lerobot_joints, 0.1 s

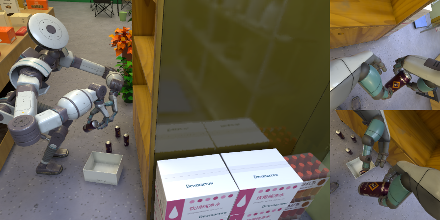R joints 115 77 -72 133 -95 97 -139, 506 -333 719, -57 -21 -79, 78 15 -61, 49, tips 22 24 153, 31 93 155, 6 93 154. L joints 101 22 -69 112 88 -66 96, 540 -240 715, -73 -61 -30, -57 31 76, 63, tips 22 -16 153, 30 -100 155, 6 -99 154. Torso joints 170. Base. Camera 804 -1531 1657, 11 82 -56, 99 -8 7
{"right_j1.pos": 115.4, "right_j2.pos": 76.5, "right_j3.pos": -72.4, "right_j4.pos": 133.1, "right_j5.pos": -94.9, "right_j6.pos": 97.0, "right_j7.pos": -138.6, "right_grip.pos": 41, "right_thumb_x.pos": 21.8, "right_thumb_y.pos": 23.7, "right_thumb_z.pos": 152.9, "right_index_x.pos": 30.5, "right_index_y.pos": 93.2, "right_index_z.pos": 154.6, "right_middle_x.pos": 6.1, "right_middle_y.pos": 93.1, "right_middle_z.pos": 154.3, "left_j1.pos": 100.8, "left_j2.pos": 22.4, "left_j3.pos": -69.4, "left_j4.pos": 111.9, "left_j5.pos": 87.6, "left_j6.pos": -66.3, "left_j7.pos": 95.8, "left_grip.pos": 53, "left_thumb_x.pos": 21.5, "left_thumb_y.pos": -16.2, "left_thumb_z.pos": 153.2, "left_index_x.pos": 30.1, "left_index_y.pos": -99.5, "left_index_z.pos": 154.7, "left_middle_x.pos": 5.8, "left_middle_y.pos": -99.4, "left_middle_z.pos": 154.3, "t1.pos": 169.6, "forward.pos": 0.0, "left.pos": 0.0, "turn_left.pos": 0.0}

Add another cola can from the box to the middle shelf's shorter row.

{"right_j1.pos": 116.0, "right_j2.pos": 76.5, "right_j3.pos": -71.6, "right_j4.pos": 132.5, "right_j5.pos": -93.8, "right_j6.pos": 97.9, "right_j7.pos": -141.3, "right_grip.pos": 29, "right_thumb_x.pos": 24.2, "right_thumb_y.pos": 53.7, "right_thumb_z.pos": 145.0, "right_index_x.pos": 29.7, "right_index_y.pos": 71.5, "right_index_z.pos": 149.7, "right_middle_x.pos": 5.8, "right_middle_y.pos": 82.7, "right_middle_z.pos": 151.3, "left_j1.pos": 99.8, "left_j2.pos": 21.8, "left_j3.pos": -69.6, "left_j4.pos": 111.9, "left_j5.pos": 86.3, "left_j6.pos": -64.9, "left_j7.pos": 95.6, "left_grip.pos": 53, "left_thumb_x.pos": 21.5, "left_thumb_y.pos": -15.6, "left_thumb_z.pos": 153.1, "left_index_x.pos": 30.1, "left_index_y.pos": -99.6, "left_index_z.pos": 154.7, "left_middle_x.pos": 5.8, "left_middle_y.pos": -100.0, "left_middle_z.pos": 154.3, "t1.pos": 169.8, "forward.pos": 0.0, "left.pos": -0.1, "turn_left.pos": 0.0}
